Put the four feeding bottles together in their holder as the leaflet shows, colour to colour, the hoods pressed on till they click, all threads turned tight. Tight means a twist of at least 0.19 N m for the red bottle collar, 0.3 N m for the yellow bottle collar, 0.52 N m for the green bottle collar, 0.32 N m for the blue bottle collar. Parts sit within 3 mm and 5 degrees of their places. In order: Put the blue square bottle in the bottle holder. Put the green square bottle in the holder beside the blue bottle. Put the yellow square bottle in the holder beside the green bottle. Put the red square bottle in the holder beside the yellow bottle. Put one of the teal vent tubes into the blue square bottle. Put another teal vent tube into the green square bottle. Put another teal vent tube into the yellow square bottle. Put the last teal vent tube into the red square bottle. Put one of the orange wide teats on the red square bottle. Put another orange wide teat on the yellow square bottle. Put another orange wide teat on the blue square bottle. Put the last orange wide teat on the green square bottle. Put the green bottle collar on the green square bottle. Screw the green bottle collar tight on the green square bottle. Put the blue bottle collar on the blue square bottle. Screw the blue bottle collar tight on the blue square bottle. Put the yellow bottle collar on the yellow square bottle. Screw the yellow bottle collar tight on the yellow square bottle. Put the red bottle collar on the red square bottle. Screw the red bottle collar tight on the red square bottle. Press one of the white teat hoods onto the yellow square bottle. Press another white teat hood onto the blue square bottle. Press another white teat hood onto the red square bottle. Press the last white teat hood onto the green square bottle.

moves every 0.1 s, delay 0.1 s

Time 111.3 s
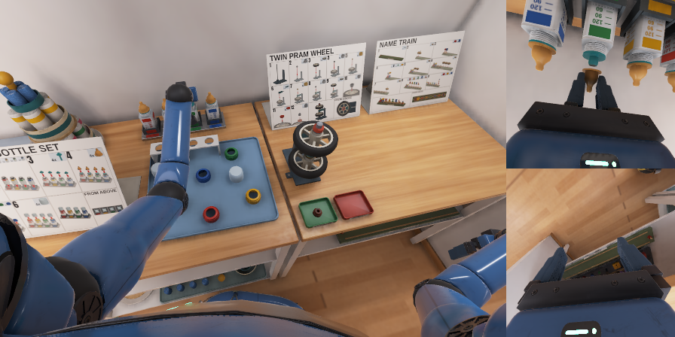C555 R671684291500600500401500512094e601636255 L436639436482557580402500478024e448625311 E507555

hold
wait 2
L501505500501500500500
L501510500
L500511500
L500509500
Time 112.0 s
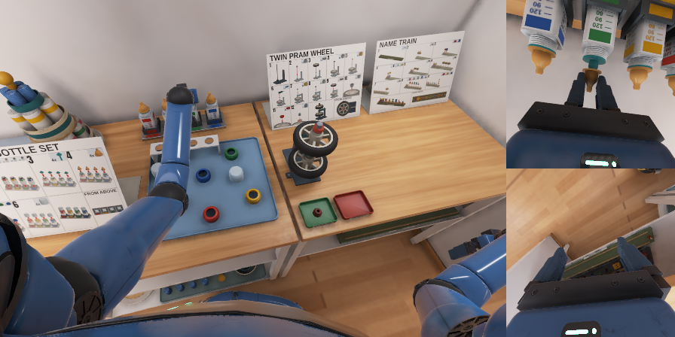C555 R671684291500600500401500512094e601636255 L437642436482557580402500478024e448625310 E507555

L500510499
L500510498
L500510499499500499500
L500511499498500499520
hold
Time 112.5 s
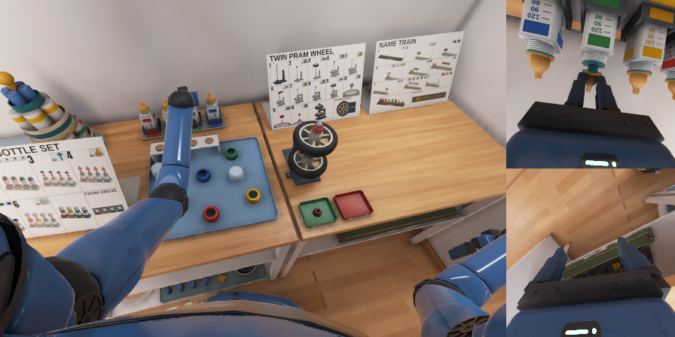C555 R671684291500600500401500512094e600636256 L436643436482555582402500478024e448626310 E507555

hold
hold
hold
hold
hold
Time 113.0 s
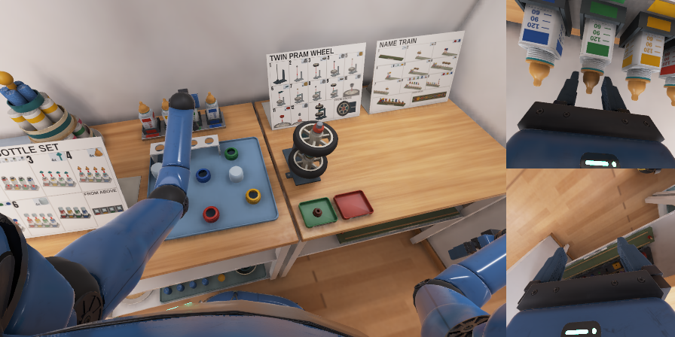C555 R671684291500600499401500512094e601636255 L437646435482557580402500478044e448626309 E507555

hold
hold
hold
hold
L502494493500502500500
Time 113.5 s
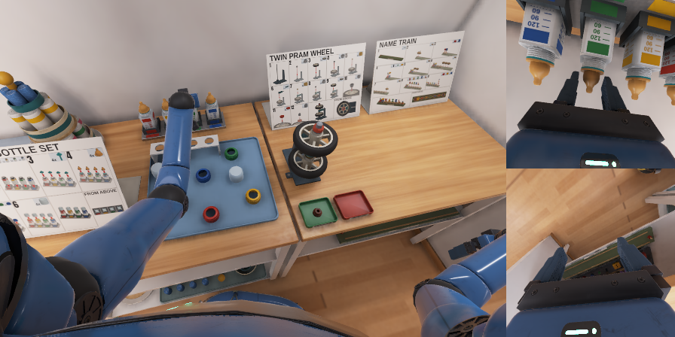C555 R671684291500600500401500512094e601636255 L436646436482557580402500478044e448626310 E507555

L504488486500503500500
L503489485
L503492488500501500500
L503494489500501500500
L503495488
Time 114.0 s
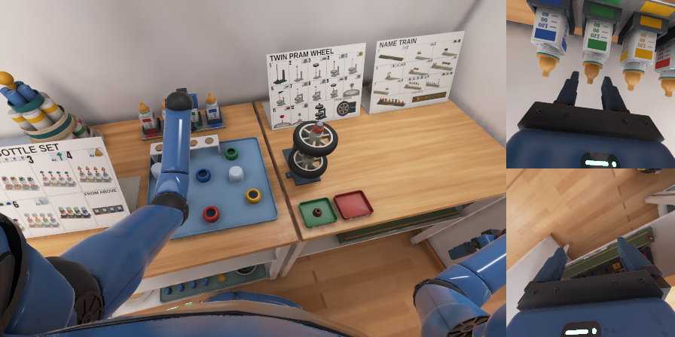C555 R671684291500600500401500512094e601636256 L438642431485557581402500481044e448630306 E507555

L503494487
L503494486
L503494485500499500500
L503494484500498500500
L503493484500498500500
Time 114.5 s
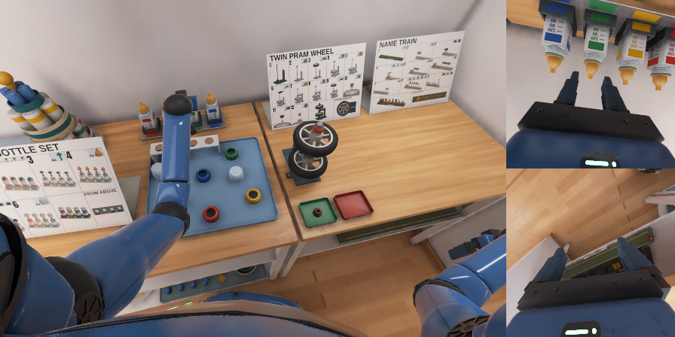C555 R671684291500600500401500512094e601636255 L440639422485557581402500481044e449634300 E507555

L503493484500498500500
L502496490
hold
hold
hold
